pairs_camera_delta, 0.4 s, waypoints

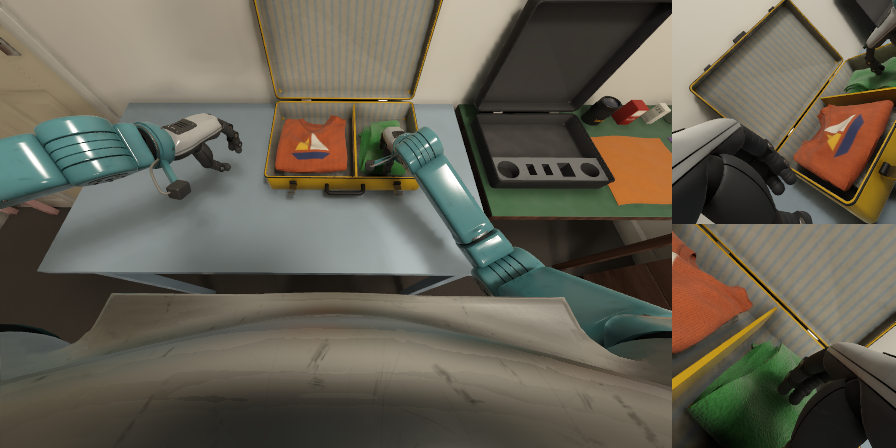R 139 -187 635, 0 25 97, 1 -97 25, 66, tips 15 6 125, 21 87 125, 4 87 125. L -225 -143 475, 10 17 98, -39 91 -12, 28, tips 15 -25 124, 21 -68 125, 4 -69 125. Base. Head 1 66. Camera 554, 0 -41 -91

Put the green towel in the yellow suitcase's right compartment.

R: position x=+0 y=+8 z=+19 grip=+1 thumb thumb_x=+0 thumb_y=+0 thumb_z=+0 index index_x=+0 index_y=+1 index_z=+0 middle middle_x=+0 middle_y=+0 middle_z=+0 | L: position x=+0 y=+0 z=+0 grip=-1 thumb thumb_x=+0 thumb_y=+0 thumb_z=+0 index index_x=+0 index_y=+0 index_z=+0 | base forward=+0 left=+0 turn_left=+0.0
